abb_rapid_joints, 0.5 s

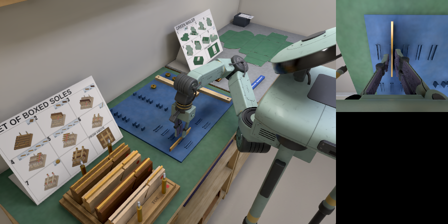R joints 54 105 -60 135 -58 98 -3, 498 91 59, 0 0 -100, 100 1 0, 14. Torso joints 602. Base. Camera 92 779 831, 44 -63 -64, -80 -59 3
MoveAbsJ [54.4,105.5,-60.4,134.9,-58.0,98.4,-3.5], vmax, fine, tool0;
g_MoveTo 14.5;
Set_torso [601.6];
Set_base [0.0,0.0,0.0];

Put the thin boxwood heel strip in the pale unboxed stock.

MoveAbsJ [54.3,104.4,-63.6,136.7,-60.6,96.9,-3.0], vmax, fine, tool0;
